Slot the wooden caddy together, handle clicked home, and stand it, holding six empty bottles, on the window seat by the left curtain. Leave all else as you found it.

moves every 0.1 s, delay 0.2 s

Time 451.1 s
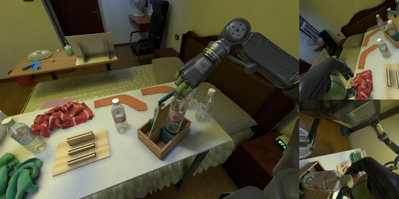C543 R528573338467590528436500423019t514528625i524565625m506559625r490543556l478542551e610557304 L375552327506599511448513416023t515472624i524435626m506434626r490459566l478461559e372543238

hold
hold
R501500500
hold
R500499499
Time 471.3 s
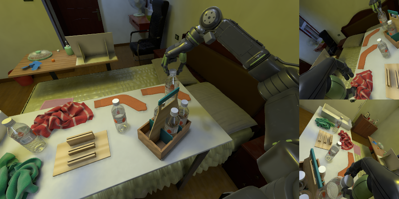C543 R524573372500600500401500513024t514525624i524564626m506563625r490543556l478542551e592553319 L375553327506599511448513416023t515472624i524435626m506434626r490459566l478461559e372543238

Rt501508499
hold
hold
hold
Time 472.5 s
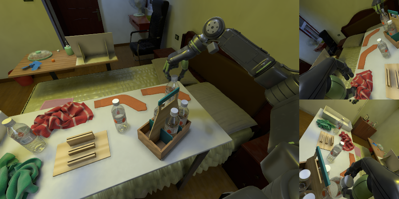C543 R526580369497600500401497512024t514524625i524564625m506563625r490543556l478542551e598557315 L375553327506599511448513416023t515472624i524435626m506434626r490459566l478461559e372543238

R500534499
R500538499
R501534499
R501525499
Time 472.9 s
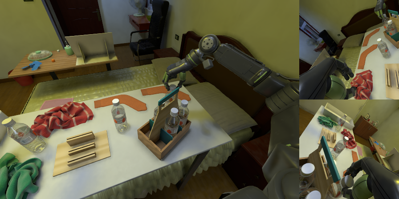C543 R526595369497600499401497512024t514525624i524564626m506563626r490543556l478542551e600562313 L375553327507599511448513416023t515472624i524435626m506434626r490459566l478461559e372543238

R500513499
hold
hold
Rt502510498i499493498m500497499
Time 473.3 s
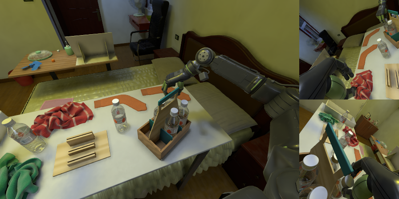C543 R526602369497600500401497511024t514525624i524564625m506563625r490543556l478542551e600565312 L375553327506599511448513416023t515472624i524435626m506434626r490459566l478461559e372543238

Rt501506499i500496499m500498499
Rt500502500i500499500m500499500
Rt500499500i500501500m500501500
Rt500497500i499503500m500504500
Rt500495500i500505500m500506500
Rt501489500i500514500m500515500r500499502l500499504
Rt501493500i500511500m500512500r500498506l500499503
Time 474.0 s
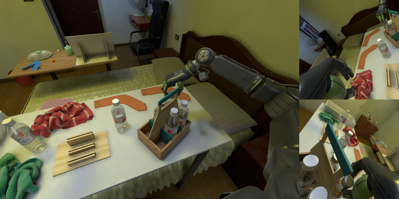C543 R526602369497600500401497511028t514522624i524567626m506566625r490543556l478542551e600565312 L375553327506599511448513416023t515472624i524435626m506434626r490459566l478461559e372543238

Rr500499504l501498506
Rl500499503
Rr500500502l500500503
Rl500500502
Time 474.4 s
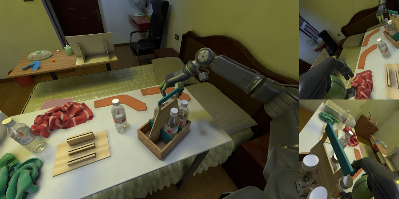C543 R526603369497600500401497511048t515515624i524578626m506579625r490541561l478540556e600565312 L375553327506599511448513416023t515472624i524435626m506434626r490459566l478461559e372543238

R501499499t500501500r500500502
R501497499r500500502
R501488499r500500502l501500501e499494502
R499479499r500500502e498491503
R489477499500498500500
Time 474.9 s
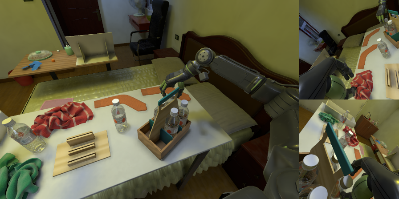C543 R526602369497600500401497511048t515515624i524578626m506579625r490541564l478540558e600564312 L375553327506599511448513416023t515472624i524435626m506434626r490459566l478461559e372543238

R476480499500496500500r500499501
R462486498500494499500r500499501
R452491496501492498500
R448494493501492499500
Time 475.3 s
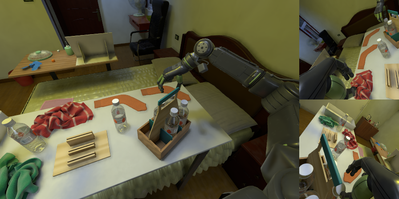C543 R519593369497600499400497508048t515515624i524578626m506579625r490541565l479540559e593561318 L375553327506599511448513416023t515472624i524435626m506434626r490459566l478461559e372543238

R448495491500493499500e460496520
R448497488500494499500e459495518
R448498487501495500500e461497514
R449501486501497500500e462499511
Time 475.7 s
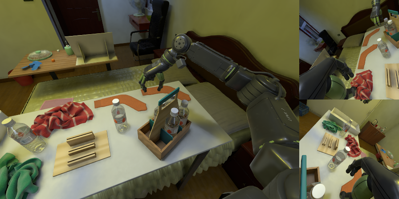C543 R497591366500600499400500496048t515515624i524578626m506579625r490540566l479540559e576560326 L375553327506599511448513416023t515472624i524435626m506434626r490459566l478461559e372543238

R450504486e462499509
R452507487
R456509489500500501500
R465509491
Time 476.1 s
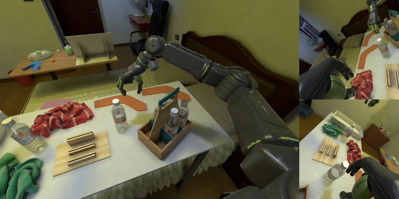C543 R474592361500600500400500492048t515515624i524578626m506579625r490540566l479540559e560560330 L375553326507599511448513416023t515472624i524435626m506434626r490459566l478461559e372543238

R477507494
R490504497
R498501498
hold
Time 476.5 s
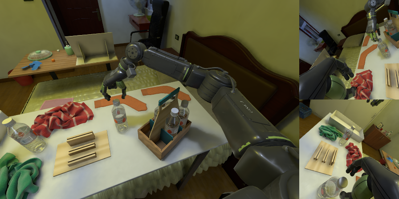C543 R460596358500600500400500492048t515515624i524578626m506579625r490540566l479540559e551562331 L375553326507599511448513416023t515472624i524435626m506434626r490459566l478461559e372543237

hold
hold
hold
R502498499
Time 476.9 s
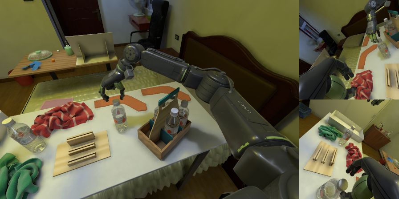C543 R460596358500600500400500492048t515515624i524578626m506579625r490540566l479540559e551562331 L375553326506599511448513416023t515472624i524435626m506434626r490459566l478461559e372543237

hold
hold
hold
R502505500t500505500i500495500m500495500
R502512501
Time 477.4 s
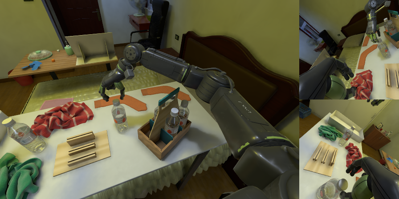C543 R460596358500600500400500492048t515515624i524578626m506579625r490540566l479540559e551562331 L375553326507599511448513416023t515472624i524435626m506434626r490459566l478461559e372543237

R502516500t500505500i500495500m500495500
R502516499t500504500i500494500m500495500
R502510499t500504500i500494500m500495500
R501502499500500500500t500504500i500494500m500495500
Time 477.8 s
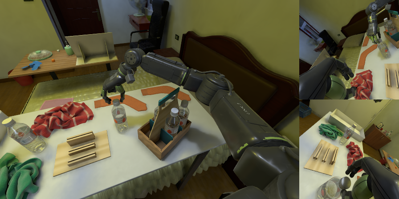C543 R460603358500600500400500492036t515521625i524572626m506573625r490540566l479540559e552565330 L375553326507599511448513416023t515472624i524435626m506434626r490459566l478461559e372543237

Rt500505500i500494500m500495500
Rt500505500i500494500m500495500
Rt500500499i500499500m500495500
Rm500495500
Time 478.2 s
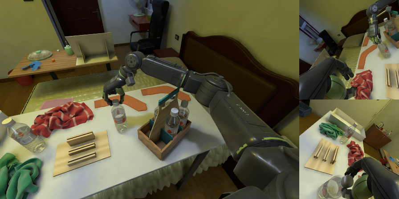C543 R460604358500600500400500492026t515524625i524566626m506566625r490540566l479540559e551566330 L375553326507599511448513416023t515472624i524435626m506434626r490459566l478461559e372543238

Rm500495500
Rt500503500i500497499m500499499
Rt500508499i500495499m500499499r500500499
Rt500509499i499495499r500500497l500500497
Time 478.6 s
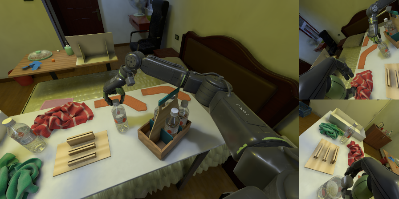C543 R460604358500600500400500492026t515523624i524566626m506562626r490540566l479540559e551566330 L375553326507599511448513416023t515472624i524435626m506434626r490459566l478461559e372543237

Rt501509499i499495499m500497499
Rr500500497
Rr500500497l501501498
Rt501508498l501501498
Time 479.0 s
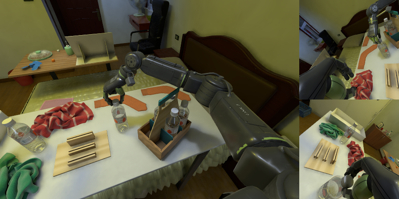C543 R460604358500600500400500492024t515525625i524565626m506563625r490540563l479540556e551566330 L375553326507599511448513416023t515472624i524435626m506434626r490459566l478461559e372543237

Rr500500497l501501498
Rl500500498
Ri499494498r500501497l500500498
R502497499
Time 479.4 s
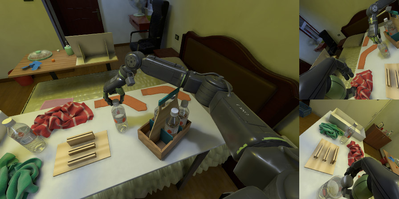C543 R460604358500600500400500492024t515525624i524565626m506563625r490540559l479541553e551566330 L375553326507599511448513416023t515472624i524435626m506434626r490459566l478461559e372543237

R502486499
R502473499500498500500r500501499l500501499
R505461498500494500500e493479503
R510454496500491500500e497476502
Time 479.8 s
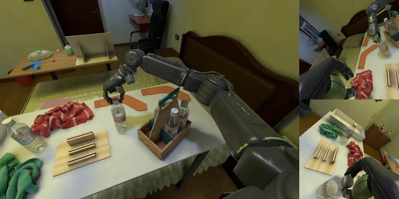C543 R460598358500600500400500491024t515524624i524565625m506563625r490541557l479541552e551563330 L375553326507599511448513416023t515472624i524435626m506434626r490459566l478461559e372543237

R519451493500488500500r499501499e503476501
R530455488500487500500
R541467484500487500500
R548480481500487500500t501510498m500497499r500501499
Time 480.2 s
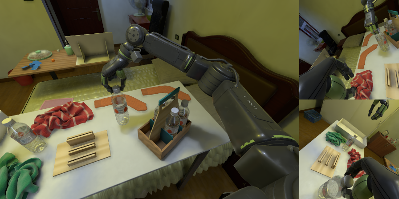C543 R468578355500600500403500475024t515524624i524565625m506563625r490542557l478542552e554553331 L375553326507599511448513416023t515472624i524435626m506434626r490459566l478461559e372543238

R551489481500487500500t501511497i499494498m500496498l500500499
R549496481499488500500t501512497i499493498
R539500484499492500500
R528501489
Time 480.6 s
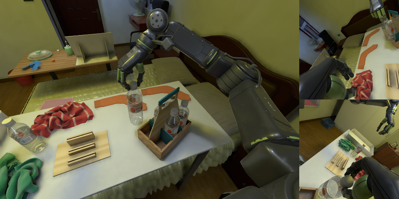C543 R490572346499600500410499456023t515525624i524565625m506562625r490543556l478542551e569554329 L375553326507599511448513416023t515472624i524435626m506434626r490459566l478461559e372543238

R515501494500499499500t501511498
Rt501508499i499495499m500498499
hold
R500500499499500500500
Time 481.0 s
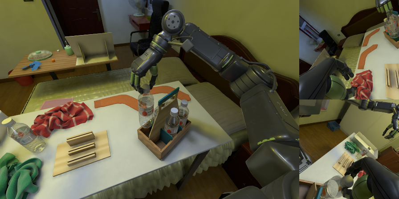C543 R495573344500600500411500454024t515525624i524565625m506562625r490543556l478542551e575555327 L375553327507599511448513416023t515472624i524435626m506434626r490459566l478461559e372543238

hold
hold
hold
hold
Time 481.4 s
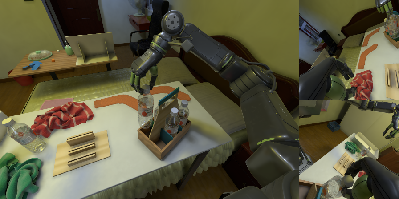C543 R495573344500600499411500454024t515525624i524565625m506563625r490543556l478542551e575555327 L375553327507599511448513416023t515472624i524435626m506434626r490459566l478461559e372543238

hold
hold
R506505497499500499500
R511511495499500497500e508503497
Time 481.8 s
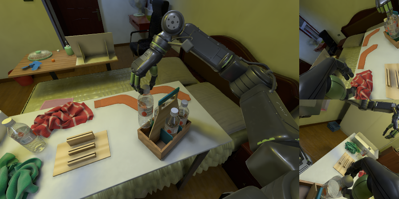C543 R495573344500600499411500454024t515525624i524565625m506563625r490543556l478542551e575555327 L375553327507599511448513416023t515472624i524435626m506434626r490459566l478461559e372543238

R511517496499500498500e508505497
R507520497e507508497
R504525498
R502528499
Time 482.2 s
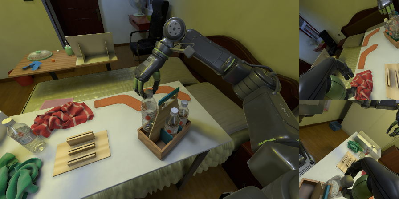C543 R499580343502600498411501454024t515525624i524565625m506563625r490543556l478542551e579558325 L375553327507599511448513416023t515472624i524435626m506434626r490459566l478461559e372543238

R501534500
R501538500
R501534499
R501525498
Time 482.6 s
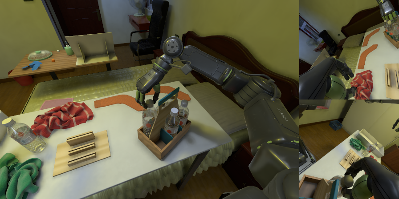C543 R499595343503600498411501454024t515525624i524565625m506563625r490543556l478542551e582565324 L375553327507599511448513416023t515472624i524435626m506434626r490459566l478461559e372543238

R501513498
hold
hold
Rt501506499i500496499m500499500 L498507499501503502500t500506501i500494500m500494500
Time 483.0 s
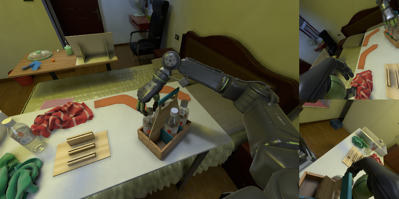C543 R499602343503600498411501454024t515525624i524565625m506563625r490543556l478542551e582568323 L375553327507599511448513416023t515472624i524435626m506434626r490459566l478461559e372543238

Rt500502500i500499500 L495516499503506504500t500513501i500487500m500488500
Rt500499500i500501500m500501500 L493524499504509506500t500512500
R500498500t500497500i500503500m500503500 L491530498505511508500
R500489500t500495500i500505500m500505500 L490532498506512509500
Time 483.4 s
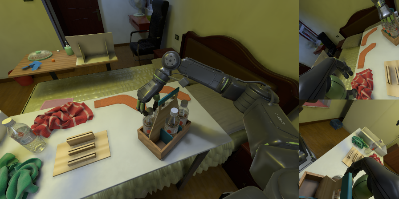C543 R499602343502600498411501454025t515524625i524566626m506563625r490543556l478542551e582568323 L372559327502599514440513421044t515482625i524424626m507424626r490459566l478461559e371546237

R501479499500501500500t500489500i500513500m500515500r500498504l501499504e498489503 L489532498506513509500
R502474501500505501500t500493500i500511500m500513500r500499504l500499503e501487502 L490532498506513509500e497511495
R504474506500509502500i500507500r500498507l501498506e504488500 L490533498506512509500
R507474514500513502500l500499503 L490533498506512510500
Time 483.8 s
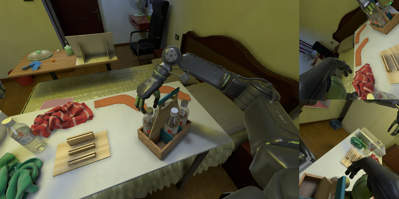C543 R499595343502600498410501457046t515515625i524577626m506576625r490541559l478541553e583564323 L367574327493597524425510435048t515485624i524422626m507422626r490459566l478461559e370552233

R511474521500517503500r500500504l500500503 L490533499505513509500
R514475523501518504500t500501500r500500502l500500502 L490530499505512509500
R518476523501518503500r500500502 L491528498505511508500
R521476521501518503500 L493522498504509506500
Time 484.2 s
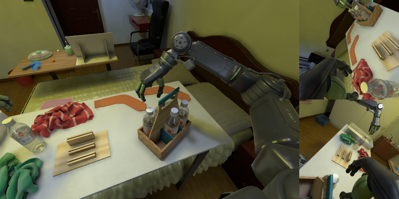C543 R503584351497600498402497478049t515515625i524579626m506579625r490541564l478540557e587560322 L362589327485593534413504450048t515485624i524422626m507422626r490459566l478461559e370558232

R524476518501518503500r500500502l501500501 L495514498503506504500
R527477514500518503500r500500501 L499506499
R528478511500518503500 L501501499500501501500
R528479510501517503500
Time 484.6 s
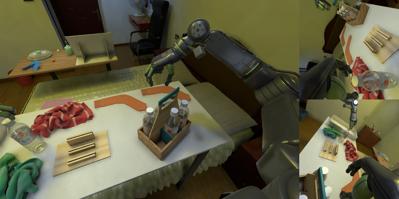C543 R512574360492600500400492506048t515515625i524579626m506579625r490540566l479539559e594557318 L359596327483590540409501459048t515485624i524422626m507422626r490459566l478461559e370561231

R527480509501516503500
R522484507500512502500
R517488506500507501500
R509493503500503501500
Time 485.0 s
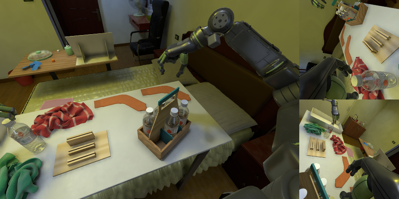C543 R523566365488599503405488529048t515515625i524579626m506579625r490540566l479540559e601554312 L359596327483590539409500459048t515485624i524422626m507422626r490459566l478461559e370561232

hold
hold
hold
R501499499
L500498498
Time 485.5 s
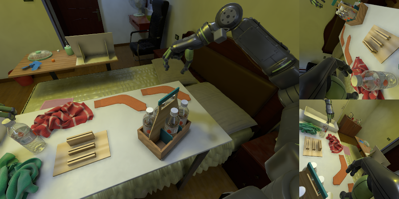C543 R525564366488599504406487531048t515515625i524579626m506579625r490540566l479540559e602554311 L359596327483590539409500459048t515485624i524422626m507422626r490459566l478461559e370561232

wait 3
L504500503t500494500i500506500m500506500
L508502507
L507506505501500501500i500506500m500506500
L503510501t500496500i500506500m500506500
L500513498t500496500i500506500m500506500
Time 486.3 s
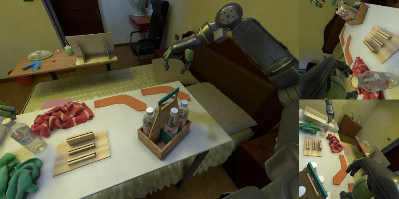C543 R525564366488599504406487531048t515515625i524579626m506579625r490540566l479540559e602554312 L361597329483590540409500459038t515480624i524427626m506427626r490459566l478461559e370561233

L500513498i500506500m500506500
L500509499t500496500i500506500m500506500
Lt500496500i500506500m500506500
Lt500501500i500507500m500506500
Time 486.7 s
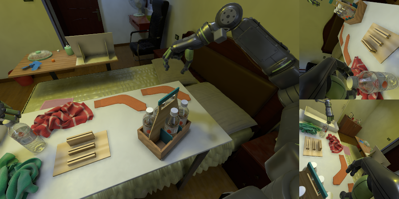C543 R525564366488599504406487531048t515515625i524579626m506579625r490540566l479540559e602554312 L361603329482590540409500459028t515476624i524434626m506434626r490459566l478461559e370564232

Li499501500m500503500
Lt501493499i499503499m500502499
Lt501487497i499503498m500502498r500500498l501499498
Lt502484497i499506498m500503498r500500497
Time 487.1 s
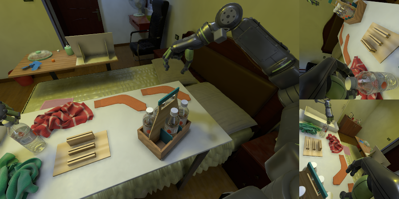C543 R525564366488599504406487531048t515515625i524579626m506579625r490540566l479540559e602554311 L361603329482590540409500459025t514478625i524437626m507439626r490459566l478461559e370564232

Lm499504498l501499497
Li499508498m499505498r500500497
Lt501488498r500500497l500500498
L501497499t501492498i499507498m500504498l500500498
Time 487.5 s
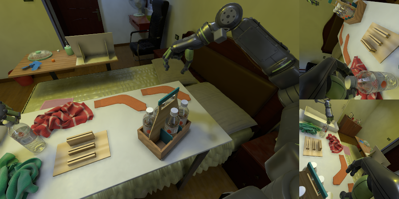C543 R525564366488599504406487531048t515515625i524579626m506579625r490540566l479540559e602554311 L361603329482590540409500459022t515474624i524436626m506438625r490459563l479460557e370564232

L501486499m500503499r500500497l500500498e500493501
L501473499500501500500l500499498e500488503
L505461499500503500500t501491498r500499497l500499498e500485508
L510454499500506500500e501483511
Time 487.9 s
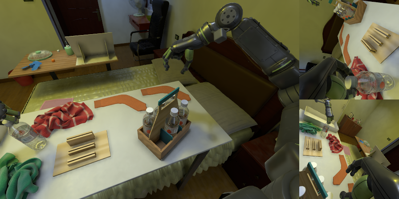C543 R525564366488599504406487531048t515515625i524579626m506579625r490540566l479540559e602554311 L361599329482590540409500459022t515475624i524437626m506439625r490459560l479460554e370561232

L521452499500508500500l500499498
Re501497500 L531457498500508500500r499499499
L542464497500508500500
L548474495500508499500
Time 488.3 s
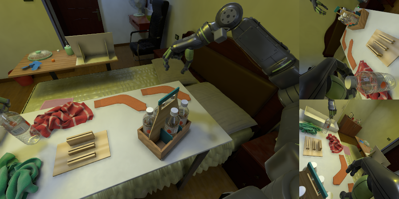C543 R525564366488599504406487531048t515515625i524579626m506579625r490540566l479540559e602553311 L367580329486590542405500468022t515475624i524437626m506439625r490458557l478459552e370554235

L552484493500508499500
L554488492500508500500t501489498i499507498r500499499
L555492491500509500500t501488497m500504498
L554495491500509499500t501487497i499508498
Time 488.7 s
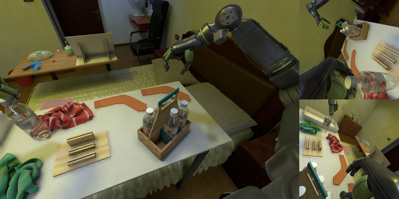C543 R525565366488599504406487531048t515515625i524579626m506579625r490540566l479540559e602554311 L388571327491590543402500480022t515475624i524437626m506439625r490458557l478458551e370553235

Re499500502 L554497491500508499500t501488497e502498506
L554498490500508499500
L554499489500509499500t501489498m500503499
L554500489500509500500t502488498m500504499
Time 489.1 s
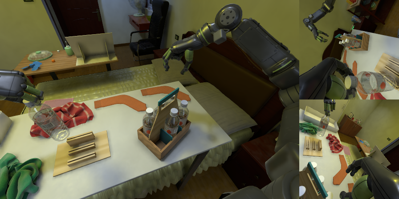C543 R525565366488599504406487531048t515515625i524579626m506579625r490540566l479540559e602554311 L412569323496590544400499492022t514474624i525437626m506439625r490457556l478458551e371552237

L554501489500508500500t501492498i498506498m500502499
L554501488500508499500e508496519
L553501489500508499500t502491498
L554500489500508499500t502490498
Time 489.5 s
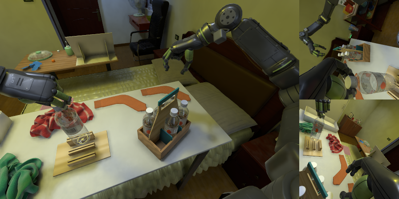C543 R525565366488599504406487531048t515515625i524579626m506579625r490540566l479540559e602554311 L436570318501590544400499505022t514475624i524437626m506439625r490457556l478458551e373552244

L554500490500508499500i499507498
L554501490500509500500
L554500491500509500500t501490498e522494533
L554500493500508499500e525492533
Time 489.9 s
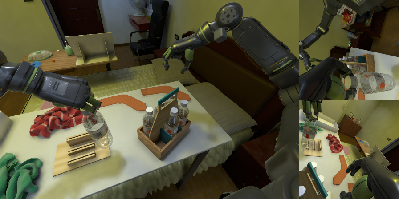C543 R525564366487599504406487531048t515515625i524579626m506579625r490540566l479540559e602553311 L460570314507590543401500517022t514475624i524437626m506439625r490457556l478458551e380550257

L554500495501508499500e530492534
L554500498501508500500t501489498m500503499e533494534
L553500503500508500500t501488497i499508498e540495535
L552500508500507499500e542496532
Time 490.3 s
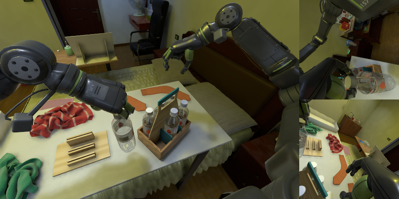C543 R525565366488599504406487531048t515515625i524579626m506579625r490540566l479540559e602554311 L484571312512590541404500529022t514475624i524437626m506439625r490457556l478458551e393547272

L548501516m500504499
L541502523
L529501522
L517501518
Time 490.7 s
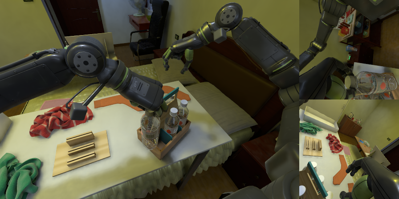C543 R525564366487599504406487531048t515515625i524579626m506579625r490540566l479540559e601553311 L506572317516590540407500537022t514474624i524436626m506439625r490457556l478458551e411545284

L507500510t502490498m500503499
Lt502492499i499507498m500502499
hold
hold
